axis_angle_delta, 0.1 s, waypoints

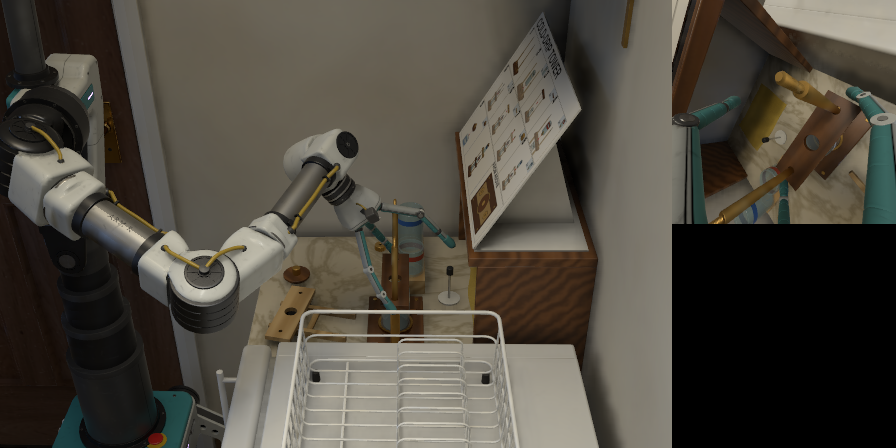R 669 -64 159, 64 -1 -77, -77 0 -64, 175, tips 0 -80 200, 92 53 195, -92 53 195. Base. Camera 648 -1399 1134, -8 83 -55, 100 6 -4

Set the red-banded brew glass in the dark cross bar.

position: -2.0 1.7 3.6; rotation: 0.12 -0.99 0.07 0.4; gripper: 14.9; thumb: 0.0 1.1 -0.1; index: -1.5 -0.8 0.5; middle: 1.5 -0.8 0.5
base: 0.1 0.0 0.0
